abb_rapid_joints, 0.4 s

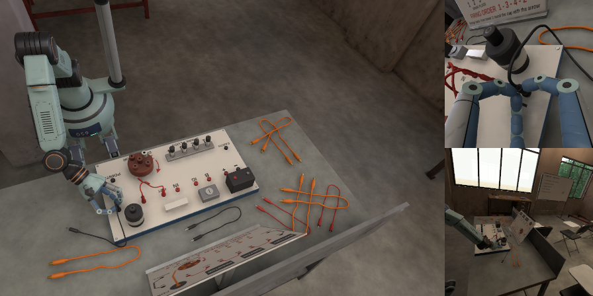R joints 8 22 105 91 39 26, 606 69 58, 60 54 -59, -6 -71 -71, 9, tips 0 -12 131, 17 4 133, -8 0 129. Torso joints 128. Base. Camera 1153 115 1047, -52 32 -79, 40 91 10
MoveAbsJ [8.1,22.3,104.9,91.2,39.4,25.6], vmax, fine, tool0;
g_MoveTo 8.9;
Set_thumb [0.0,-11.7,131.1];
Set_index [17.1,3.8,133.1];
Set_middle [-8.0,0.2,128.8];
Set_torso [128.2];
Set_base [0.0,0.0,0.0];

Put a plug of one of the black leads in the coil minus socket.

MoveAbsJ [8.2,22.1,104.7,90.6,39.7,26.3], vmax, fine, tool0;
g_MoveTo 18.1;
Set_thumb [0.0,-18.7,131.2];
Set_index [21.0,6.7,133.0];
Set_middle [-14.7,4.2,129.1];
Set_base [-0.1,0.2,0.0];
